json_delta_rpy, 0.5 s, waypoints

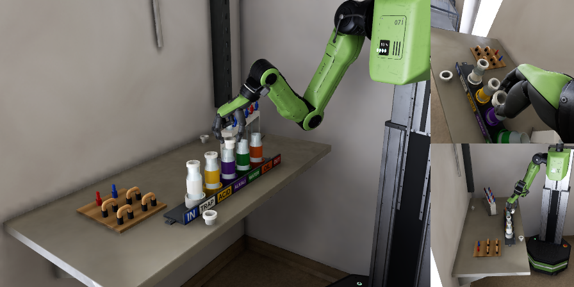R 461 -281 966, 1 0 -100, 84 -54 1, 32, tips 14 24 124, 24 71 125, 6 72 125, -10 43 56. Base. Camera 1037 680 1344, -45 -83 -33, -87 49 -4

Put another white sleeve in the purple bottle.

{"arm": {"position": {"x": 0.1, "y": 0.7, "z": 0.4}, "rotation": {"roll": 0.1, "pitch": 0.1, "yaw": 0.1}, "grip": 0.19, "thumb": {"thumb_x": 1.2, "thumb_y": 21.0, "thumb_z": -6.0}, "index": {"index_x": -1.0, "index_y": -10.7, "index_z": -3.1}, "middle": {"middle_x": 0.6, "middle_y": -11.3, "middle_z": -3.6}, "ring": {"ring_x": 0.0, "ring_y": -0.4, "ring_z": 0.0}}, "base": {"forward": 0.2, "left": 0.0, "turn_left": -7.4}}
